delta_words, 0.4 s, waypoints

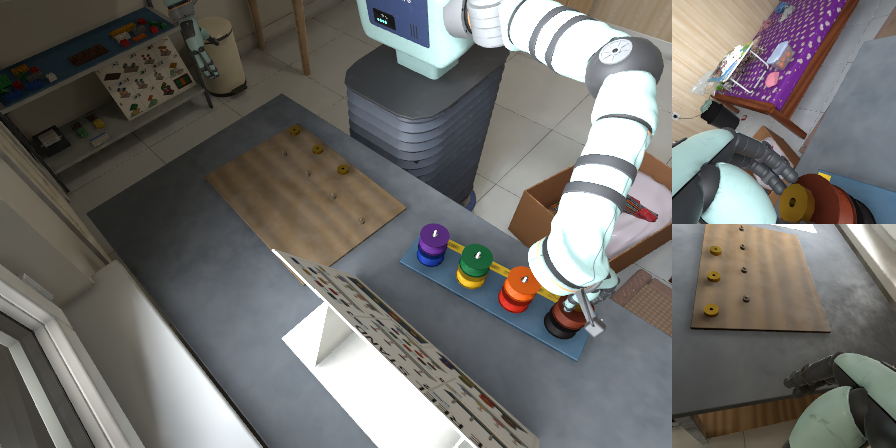R -363 599 1019, 30 89 33, 2 34 -94, 81, tips 13 -10 103, 18 89 104, 3 90 105. L 356 652 312, -1 100 0, -92 -1 -40, 33, tips 13 -17 104, 20 -62 105, 6 -62 105. Base. Camera 1500, -6 80 60, 100 7 0

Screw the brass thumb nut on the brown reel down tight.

R right 0 tipaway 0t500500500i500500500m500500500 L left 2 near 1 ccw 27 close 10t500495500i500505500m500504501 B500499500
